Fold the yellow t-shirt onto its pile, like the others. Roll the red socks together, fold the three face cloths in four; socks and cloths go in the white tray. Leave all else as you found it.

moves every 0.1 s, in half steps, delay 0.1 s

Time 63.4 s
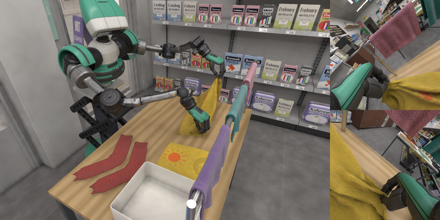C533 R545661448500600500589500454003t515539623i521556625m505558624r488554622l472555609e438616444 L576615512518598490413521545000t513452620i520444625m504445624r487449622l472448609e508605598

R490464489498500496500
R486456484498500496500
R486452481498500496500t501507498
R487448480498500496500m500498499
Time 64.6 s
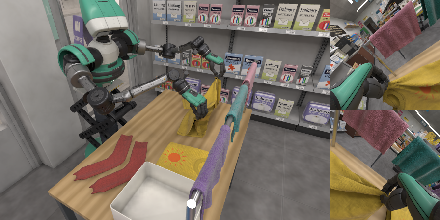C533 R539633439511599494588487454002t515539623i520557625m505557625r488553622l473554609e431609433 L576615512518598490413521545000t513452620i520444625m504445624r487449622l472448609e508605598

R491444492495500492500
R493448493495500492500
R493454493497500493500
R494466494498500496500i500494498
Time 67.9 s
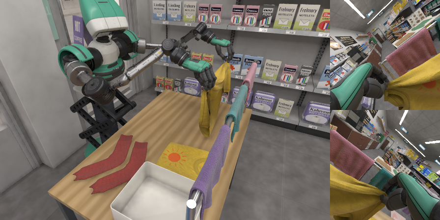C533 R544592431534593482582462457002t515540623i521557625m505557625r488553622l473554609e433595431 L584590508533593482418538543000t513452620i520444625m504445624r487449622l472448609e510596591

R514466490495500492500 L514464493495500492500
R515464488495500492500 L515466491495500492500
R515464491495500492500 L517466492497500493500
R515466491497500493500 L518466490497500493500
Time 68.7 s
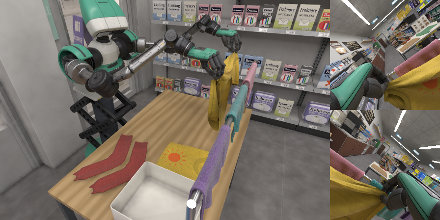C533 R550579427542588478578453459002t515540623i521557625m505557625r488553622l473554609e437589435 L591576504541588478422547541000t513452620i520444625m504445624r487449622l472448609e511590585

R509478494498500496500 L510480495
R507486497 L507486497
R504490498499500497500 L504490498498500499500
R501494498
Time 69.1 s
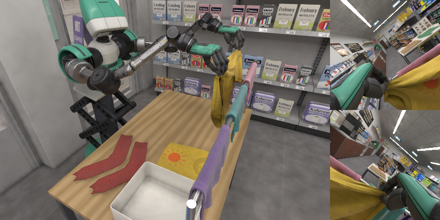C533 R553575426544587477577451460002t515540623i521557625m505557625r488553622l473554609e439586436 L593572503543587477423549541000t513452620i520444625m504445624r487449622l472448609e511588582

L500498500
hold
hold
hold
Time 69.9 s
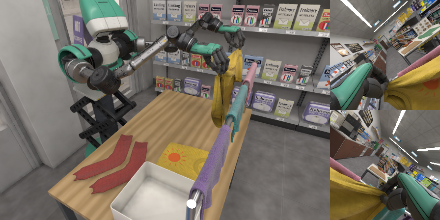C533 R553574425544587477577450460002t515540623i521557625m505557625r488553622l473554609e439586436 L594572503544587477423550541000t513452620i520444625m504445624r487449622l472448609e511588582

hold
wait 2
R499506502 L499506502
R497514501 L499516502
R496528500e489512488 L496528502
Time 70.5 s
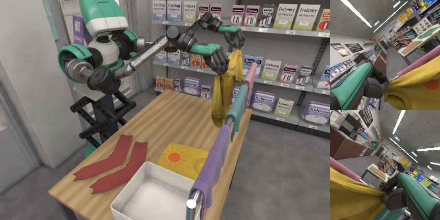C533 R553575425544587477577450460002t515540623i521557625m505557625r488553622l473554609e439586436 L593572503544587477423550541000t513452620i520444625m504445624r487449622l472448609e511588582

R496536500 L496536502
R494544501 L493542503
R493544503 L493544503
R490542505 L490542505e498522525
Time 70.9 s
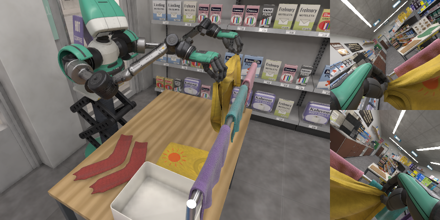C533 R552583425544587477577450460002t515540623i521557625m505557625r488553622l473554609e436590434 L593580503544587477423550541000t513452620i520444625m504445624r487449622l472448609e511592585

R486540507 L486540507e496520528
R479540510 L478540512
R471542515 L471540515
R465544518501500503500 L464544519
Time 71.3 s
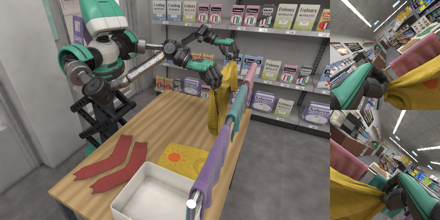C533 R549591427545586477577450460002t515540623i521557625m505557625r488553622l473554609e433596431 L589588505544587477423550540000t513452620i520444625m504445624r487449622l472448609e510597590

R459544519 L460544522501500503500
R454544523501500503500 L453544525
R450546525 L450544525
R448546529501500503500 L447544527502500501500
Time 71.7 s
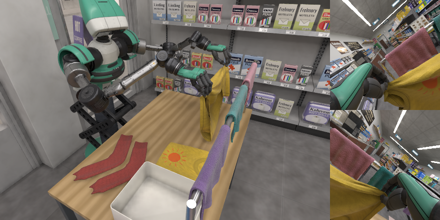C533 R540600431544587477577451460002t515540623i521557625m505557625r488553622l473554609e426602428 L581598509543587477423549540000t513452620i520444625m504445624r487449622l472448609e508603599

R448546529502500504500e460522481 L447546527502500504500
R447546527e459518483 L446546529e481510552
R447548527502500504500e458518485 L447544527502500504500
R447544527 L448542529
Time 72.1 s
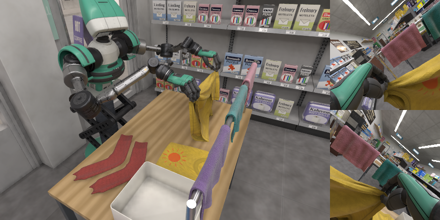C533 R530610437542588478578452459002t515540623i521557625m505557625r488553622l473554609e417608424 L570607515542588478422548541000t513452620i520444625m504445624r487449622l472448609e504607610

R449544527501500503500 L449544527502500504500
R453544525502500504500 L452544526
R457542522 L454540523501500503500
R461542520502500504500 L458540521502500504500
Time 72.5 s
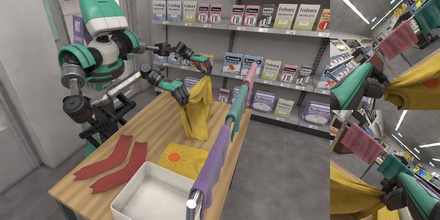C533 R520619442541589479578454459002t515540623i521557625m505557625r488553622l473554609e409612422 L560616521541589479421546541000t513452620i520444625m504445624r487449622l472448609e499609619

R461542520501500506500 L461538520502500504500
R462540518501500506500 L463540521502500504500
R464540519502500504500 L463540521501500506500
R464540519502500504500 L462540518503500507500
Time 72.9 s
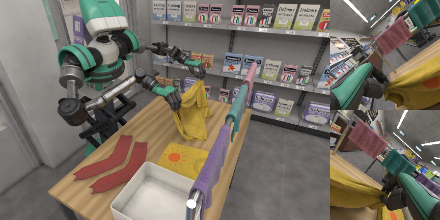C533 R512627446539590480580457458002t515540623i521557625m505557625r488553622l473554609e403615421 L552625525539590480420544542000t513452620i520444625m504445624r487449622l472448609e494609626

R463540521501500506500e474504495 L462540518503500507500
R462540518503500507500 L462540518504500505500
R464540519503500507500 L464540519504500505500
R465540518503500507500 L464540519503500507500
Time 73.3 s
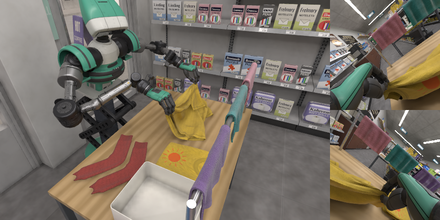C533 R504636450535592481581460457002t515540623i521557625m505557625r488553622l473554609e398616421 L545633529536592482419540542000t513452620i520444625m504445624r487449622l472448609e491608631

R466540519503500507500 L465538518503500507500
R466538516503500507500 L465536518503500507500
R466538516503500507500 L466536519503500507500
R468536517504500505500 L468534517503500507500
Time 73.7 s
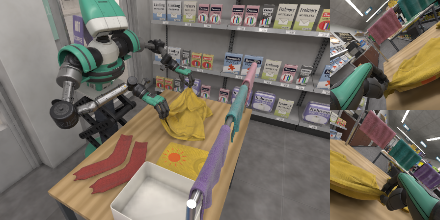C533 R497644454532593483583464457002t515540623i521557625m505557625r488553622l473554609e393618421 L537641532532593483417536543000t513451620i520444625m504445624r487449622l472448609e487607635

R470534517504500505500 L469532515504500505500
R470532517503500507500 L470532517504500505500
R471530515503500507500 L471530515503500507500
R472528513501500506500 L474528514503500507500
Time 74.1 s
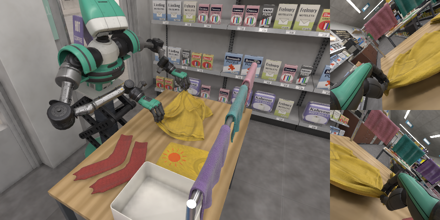C533 R490651458528595485584469456002t515540623i521557625m505557625r488553622l473554609e390619421 L531648536528595485416532544000t513451620i520444625m504445624r487449622l472448609e485605638

R475526513502500504500 L475526513
R475526513502500504500 L474524514502500504500
R475524513502500504500e489498498 L472524513502500504500
R475522513502500504500 L475522513502500504500
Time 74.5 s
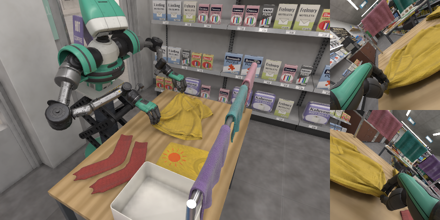C533 R485656460525596487585471455002t515539623i521557625m505557625r488553622l473554609e386621422 L526653539525596487415528544000t513451620i520444625m504445624r487449622l472448609e483604641

R477522514502500504500 L475522513504500505500
R478522512501500506500 L478520512
R482518510502500504500 L480518509502500504500
R486512507502500504500 L486514507
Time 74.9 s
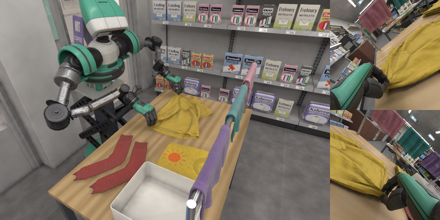C533 R481661463522597488586474455002t515539623i521557625m505557625r488553622l473554609e385621422 L521658541523597489414526545000t513451620i520444625m504445624r487449622l472448609e481603642

R490508505 L490508505501502503500
hold
R497502501
hold
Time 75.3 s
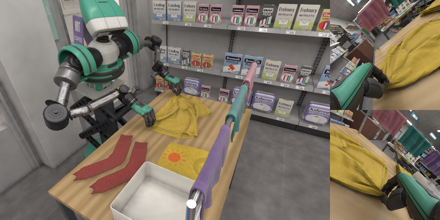C533 R479662464521597489586476455002t515539623i521557625m505557625r488553622l473554609e383621422 L519660542521597489414524546000t513451620i520444625m504445624r487449622l472448609e481602643

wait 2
Lt505483491i500516493l500499500
Rt501506498i500495498 L500500500t504494498i500509497m500503499r500497500l500497500
Rt500505499i500496499l500501500 Lt502510503i500499500m500496501r500493500l500493500
Rt500501500i500499499m499500500r500503500l499504500 Lt501515504i499495500m500494501r500490500l500492500
Rt500496501i500502500m500502501r500507500l500506500 Lt502517504i499495500m500494501
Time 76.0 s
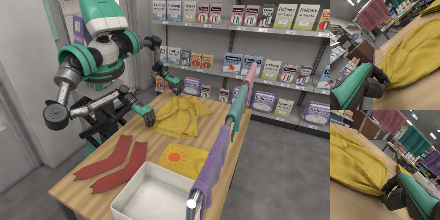C533 R479662464521597489586476455002t515539623i521557625m505557625r488553622l473554609e383621422 L519660542521597489414524546000t514452621i522444625m504445625r487447622l472445609e481602643

Rt500494501i500503500m500503501r500508500l500506500 Lr500496500l500496500
Rt500494501i500503500l500505500 Lt500503501m500499500
hold
Rt500496500i500504500m500504499r500504500l500505500 Lt500501500i500497500m500498500r500497500l500496500
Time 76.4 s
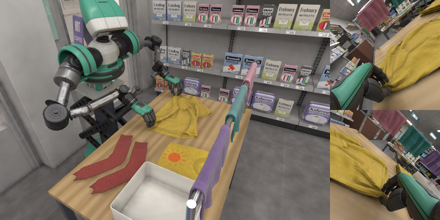C533 R479662464521597489586476455010t515534624i521559625m504560626r488560622l473561609e383621422 L519660542521597489414524546014t515468625i521439625m504439625r487439622l472438609e481602643

Rm500503500
Li500498500
Lm500499500
Rt500497500i500503500m500503500r500503500l500503500 L499498502t500504500i500497500m500496500r500497500l501497500
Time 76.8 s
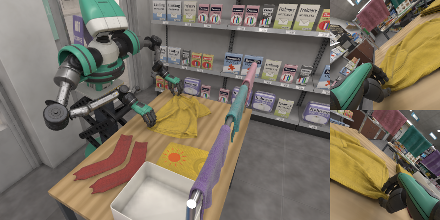C533 R479662464521597489586476455018t515530624i521563625m504563625r488564622l473566609e383621422 L519660542521597489414524546017t515469625i521437625m504437625r487436622l472434609e481602643

Rl500503500 Lr500497500
R499498502
Ll500499500
Rt500496500i500503500m500504500r500503500l500504500 Lt500503500i500497500m500497500r500497500l500496500
Lr500497500
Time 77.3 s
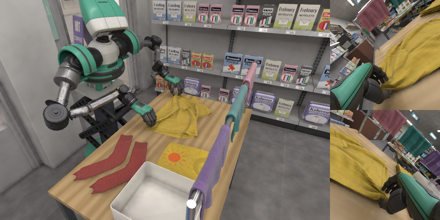C533 R479662464521597489586476455023t515528624i521566625m504566625r488567622l472568609e383621422 L519660542521597489414524546024t515473625i521434625m504433625r487433622l473432609e481602643

hold
hold
R500496500i500501500r500501500 L500496500t500501500i500499500m500499500r500499500
R500488500502500501500 L500490500t500501500r500499500
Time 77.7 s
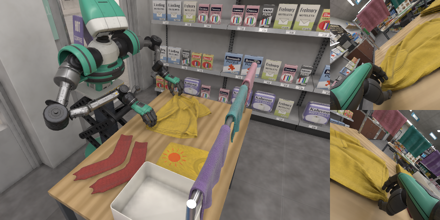C533 R479662464521597489586476455030t515524624i521569625m504570625r488570622l472572609e383621422 L519660542521597489414524546029t515475625i521431625m504431625r487431622l473428609e481602643

R500478500502500504500t500499500i500502500m500501500r500502500l500501500 L501480498502500504500t500502500i500498500m500499500r500498500l500499500
R501470498503500507500r500501500 L503472495503500507500i500499500m500499500
R501464498503500507500t500498500i500502500m500502500r500502500l500502500 L504466493505500508500t500502500i500498500m500498500r500498500l500498500
R501462498505500508500r500501500 L504462493505500508500i500499500m500499500
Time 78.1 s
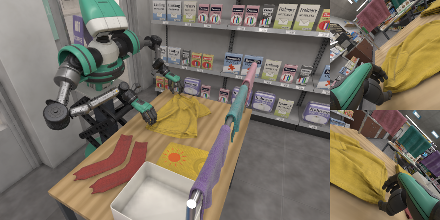C533 R479658464518598490587479454032t515524624i521571625m504571625r488571622l472573609e385620421 L520655541518598490414521546032t515477625i521429626m504429625r487429622l473427609e481601643

R503462499505500508500t500498500i500501500r500501500l500502500 L503464495505500508500t500502500i500499500m500499500l500498500
R503470499505500508500m500501500 L503466495505500508500t500501500i500499500m500499500e512494493
R504478498505500508500 L507474490505500508500
R507484497505500508500 L512480482505500508500
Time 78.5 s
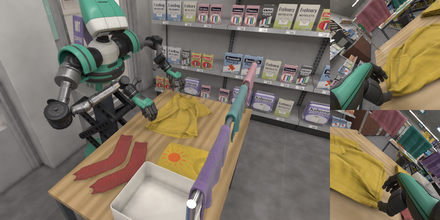C533 R479651464513599493588485454035t515522624i521572625m504572625r488572622l472575609e387618420 L520648540513599493413515546035t515478624i521428626m504428625r487428622l473425609e483601641

R512490496503500509500 L522486474503500509500
R517492496503500509500 L533486464503500509500
R520492494503500509500 L541486455505500508500
R520494494505500508500 L544486450505500508500
